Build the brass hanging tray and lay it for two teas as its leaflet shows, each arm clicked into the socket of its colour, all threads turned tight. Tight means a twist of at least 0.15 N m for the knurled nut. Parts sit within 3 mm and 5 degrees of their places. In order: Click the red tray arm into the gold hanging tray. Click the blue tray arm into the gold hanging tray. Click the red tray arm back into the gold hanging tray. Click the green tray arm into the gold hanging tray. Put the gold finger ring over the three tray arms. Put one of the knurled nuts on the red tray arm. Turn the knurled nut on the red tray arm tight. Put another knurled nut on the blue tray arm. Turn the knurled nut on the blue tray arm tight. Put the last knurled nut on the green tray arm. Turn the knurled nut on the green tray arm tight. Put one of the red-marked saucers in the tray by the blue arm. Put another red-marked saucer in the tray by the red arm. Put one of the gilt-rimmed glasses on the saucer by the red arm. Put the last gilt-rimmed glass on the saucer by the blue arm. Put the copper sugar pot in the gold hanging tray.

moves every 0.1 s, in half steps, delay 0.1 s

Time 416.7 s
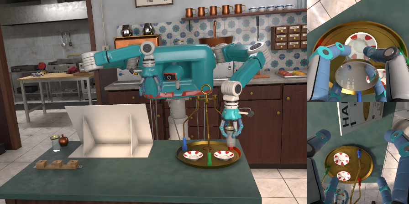C512 R493562600500600502579499561104t500441623i558500624m500559623r441500623e423521611 L580613563500600500515500401031t500521623i523500623m500476623r477500623e628526609

L481534510i488497495r513497495
L492522503i488497495r513497495
L497508500i488497495r513497495
Li488497495r513497495
L500496503i488497495r513497495
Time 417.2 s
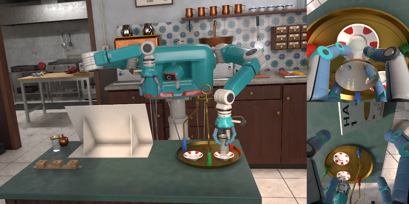C512 R494562600500600502579499561104t500441623i558500624m500559623r441500623e423521611 L575622565500600500514500401031t500521623i523500623m500476623r477500623e623532607

Li488497495r513497495
L502500501i488497495r513497495
L499502502i488497495r513497495
L497504503i488497495r513497495
L499506502i488497495r513497495
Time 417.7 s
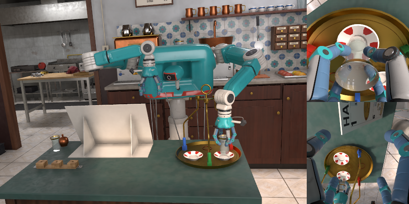C512 R494562600500600502579499561104t500441623i558500624m500559623r441500623e423521611 L575622565500600500514500401031t500521623i523500623m500476623r477500623e623532607

L499508502i488497495r513497495
L499506502i488497495r513497495
L499504502i488497495r513497495
L499506502i488497495r513497495
L499506502t500491497i488497495r513497495
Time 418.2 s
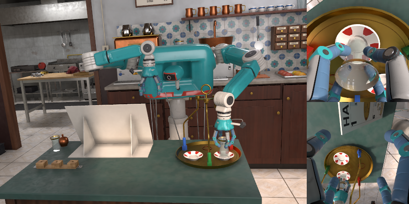C512 R493562600500600502579499561104t500441623i558500624m500559623r441500623e423521611 L574625565500600500514500401031t500521623i523500623m500476623r477500623e622534607

L499504502i488497495r513497495
L499502502i488497495r513497495
L500502503i488497495r513497495
L500502503t500491496i488497495r513497495
L502504501i488497495r513497495
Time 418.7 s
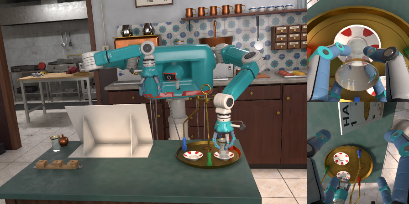C512 R493562600500600502579499561104t500441623i558500624m500559623r441500623e423521611 L574627565500600500514500401031t500521624i523500623m500476623r477500623e621535607

L500502500i488497495r513497495
L500496503i488497495r513497495
Li488497495r513497494
Li488497495r513497494
Li488497495r513497494
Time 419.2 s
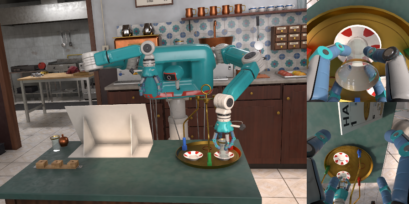C512 R494562600500600502579499561104t500441623i558500624m500559623r441500623e423521611 L574627566500600500514500401031t500521623i523500623m500476623r477500623e621535607

Li488497495r513497495
Li488497495r513497495
Lt500493498i491497497m500512496r510497497
Lt500498499i497499499m500504499r503499499
Lt500501500i501500500m500499500r499500500
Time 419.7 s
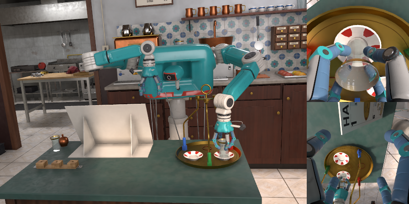C512 R494562600500600502579499561104t500441623i558500624m500559623r441500623e423521611 L574627566500600500514500401031t500521623i523500623m500476623r477500623e621536607

Lt500502500i502500500m500498500r498500500
Lt500503500i503500500m500497500r497500500
Lt500504500i504500500m500496500r496500500
Lt500513500i512500500m500489500r488500500
Lt500513499
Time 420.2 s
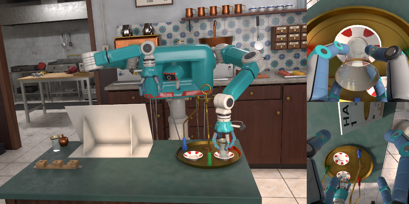C512 R494562600500600502579499561104t500441623i558500624m500559623r441500623e423521611 L574627566500600500514500401038t500524624i526500623m500473624r473500623e621535607

hold
hold
hold
hold
hold
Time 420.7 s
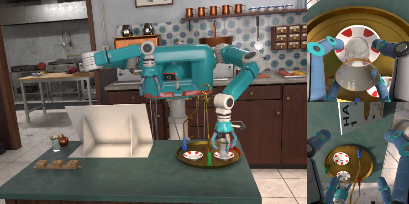C512 R494562600500600502579499561104t500441623i558500624m500559623r441500623e423521611 L574627566500600500514500401061t500537623i537500623m500463624r462500623e621535607

hold
R476496503t500510500i493500500m500493500r507500500 L502488501t500501500i501500500m500499499r499500500
R447496507t500514500i489500500m500489500r511500500 L502476501
R419492518i489500500m500489500r511500500 L499466502m500499500
R401488526i489500500m500489500r511500500 L497458503i501500500
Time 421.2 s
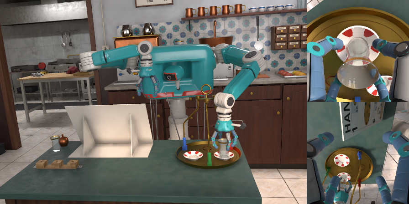C512 R488562600500600502579499561091t500449624i553500624m500553623r447500623e418521614 L575625565500600500514500401062t500538623i538500623m500462623r462500623e622534607

R393486533i496500500m500495500r505500500 L500450503501500498500
R392486537500498500500t500502500i495500500m500495500r505500500 L500448503
R394484538t500505500i496500500m500496500r504500500 L507448501502498501500
R395480539t500499499i493500499m500493499r507500499 L518452500502494501500
R398478542499498502500t500502500i498500500m500497500r503500500 L547470498500488500500
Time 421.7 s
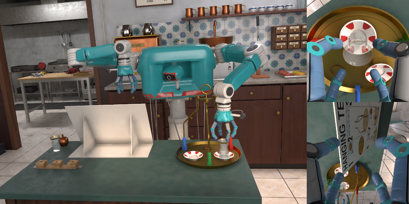C512 R461559608501600501578499562074t500456623i543500624m500543623r457500623e395516638 L575613565500600500514500401063t500538623i538500623m500462623r462500623e625527608

R398476542t500503499i496500499m500496499r504500499 L576492497501482498500
R400476543m500498500r502500500 L590510496503478500500
R400476543t500501500i501500500m500501500r499500500 L589516494502478501500
R397482544502498501500 L578516495500480500500
R396488542e530444615 L564514496500486500500
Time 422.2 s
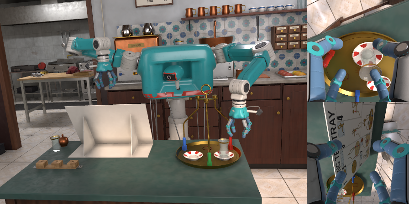C512 R433554619500600501578499563065t500460623i538500623m500539623r461500623e388500676 L594612564500600502530502405063t500538623i538500623m500462623r462500623e636525613

R392498537499498502500e531462593 L547510498500492500500
R392508531 L533506499500496500500
R394524523 L514500499
R396538514 L506498500
R401548505500498500500
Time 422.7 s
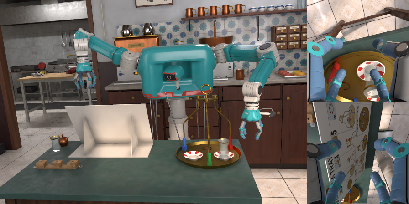C512 R405555627500600500577499563068t500459623i541500623m500540623r460500623e396490698 L605615564499600502537502407063t500538623i538500623m500462623r462500623e642527616

R405556500 L498498499
R412566496500498503500
R417572492
R423576489
R427580487499498502500
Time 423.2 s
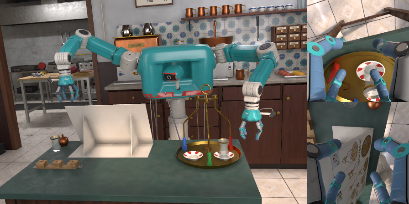C512 R380572626500600501576499564068t500459623i541500623m500540623r460500623e393493693 L605615563500600502537502407063t500538623i538500623m500462623r462500623e642527616

R432584487
R438588486
R445592487
R454594489
R467586493
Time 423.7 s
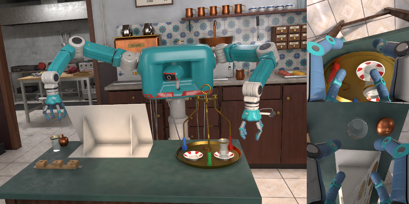C512 R363596622500600501576499565068t500459623i541500623m500540623r460500623e387504679 L605615563500600502537502407063t500538623i538500623m500462623r462500623e642527616

R479572497
R490552499
R497534503
R500516503
hold
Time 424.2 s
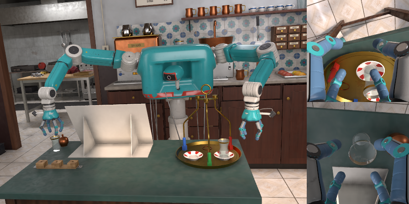C512 R357614621500600500576500565068t500459623i541500623m500540623r460500623e385514671 L605615563500600502537502407063t500538623i538500623m500462623r462500623e642527616

hold
hold
hold
hold
R501496498
hold
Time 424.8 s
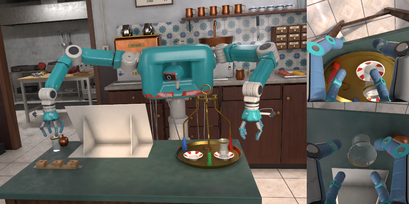C512 R358614621500600500576500565068t500459623i541500623m500540623r460500623e385515670 L605615563500600502537502407063t500538623i538500623m500462623r462500623e642527616

hold
hold
R500514506498498499500
R504532511
R502542513
R501542511
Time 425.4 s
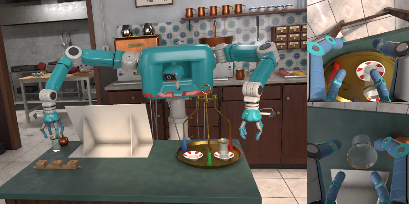C512 R358618622500600500575500566068t500459623i541500623m500540623r460500623e384516670 L605615563500600502537502407063t500538623i538500623m500462623r462500623e642527616

R502538507
R499532504t500504500i496500500m500496500r504500500
R500524503t500505500i495500500m500495500r505500500
R499514502t500505500i495500500
R502506501t500505500i495500500m500495500r505500500e501504490
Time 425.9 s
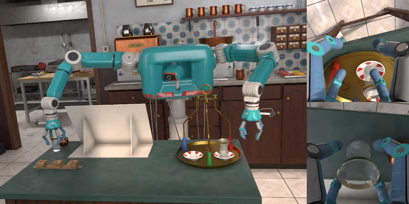C512 R358628623500600500575500566063t500462623i538500623m500538623r462500623e384522667 L605615563500600502537502407063t500538623i538500623m500462623r462500623e642527616

Rt500505500i495500500m500495500r505500500
Rt500505500i495500500m500495500r505500500
Rt500505500i495500500m500495500r505500500 L500498503
Rt500505500i495500500m500495500r505500500
Rt500505500i495500500m500495500r505500500
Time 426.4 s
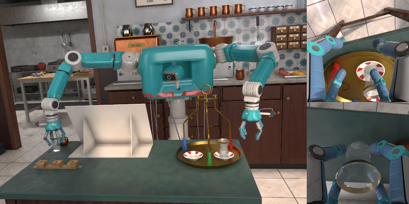C512 R358629623500600500575500566049t500469623i531500623m500531623r469500623e384522666 L605615563500600502537502407063t500538623i538500623m500462623r462500623e642527616

Rt500505500i495500500m500495500r505500500
Rt500505500i495500500m500495500r505500500
Rt500505500i495500500m500495500r505500500
Rt500505500i495500500m500495500r505500500
Rt500499500i495500500m500499500r505500500
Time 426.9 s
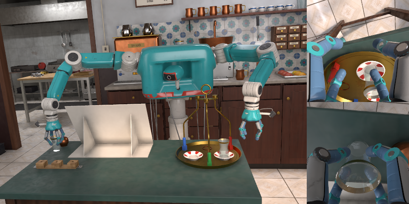C512 R358629623500600500575500566035t500476623i525500623m500525623r476500623e384522666 L605615564500600502537502407063t500538623i538500623m500462623r462500623e642527616

R500496500t500502499i498500499m500498499r501500499
R500492500t500505497i493500497m500493497r506500497
R500484500t500510496i489500495m500488495r511500495
R500472503t500511496i486500494m500485494r514500494
R500464503r513500495
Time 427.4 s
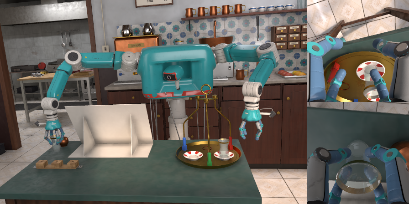C512 R358627623500600500575500566033t500477623i523500623m500524623r478500623e384521666 L605615564500600502537502407063t500538623i538500623m500462623r462500623e642527616

R499458502t500509497
R500458500
R502472501
hold
hold
